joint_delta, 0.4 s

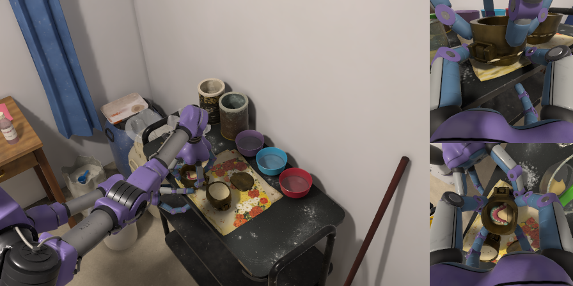R joints 57 -18 33 34 -115 79, 715 -8 858, -8 8 -99, 90 -41 -11, 85, tips 0 -52 178, 52 0 178, 1 53 178, -54 -1 178. L joints 10 -7 64 99 -47 43, 696 8 767, 71 -68 -18, -40 -60 69, 113, tips 0 69 179, 68 -1 179, 0 -63 179, -63 0 179. Camera -30 -912 2176, 49 51 -71, 67 -74 -6

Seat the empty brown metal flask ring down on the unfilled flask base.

R502500497500501501485t500515495i479500493m498477493r523499494 L500500500499501502541t500518500i519501500m500476500r476500500
